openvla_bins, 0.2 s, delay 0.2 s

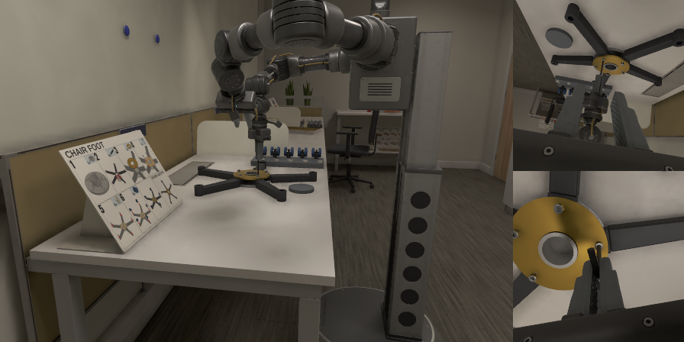R 11 -60 1520, -1 97 24, 49 21 -85, 5. L -41 -149 1137, 17 52 83, -97 -5 23, 30. Base. Camera 429, 0 -97 -24

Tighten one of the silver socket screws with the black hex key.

128 125 128 128 96 121 0 128 128 128 128 128 128 69 128 128 128
